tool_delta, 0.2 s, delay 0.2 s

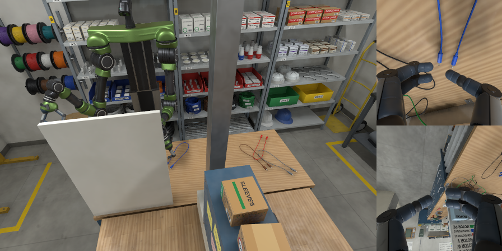R -819 751 969, 24 87 -44, 88 0 47, 22, tips 0 -20 130, 12 19 130, -12 18 131. L -185 1044 957, -8 99 -10, 88 2 -47, 21, tips 0 20 130, 12 -19 131, -12 -19 130. Base. Camera 1113, -2 63 78, 100 3 0

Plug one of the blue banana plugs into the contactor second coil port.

R500500500500500500500t500500500i500500500m500500500 L507501535499501502500t500500500i500499500m500499500 B500500500
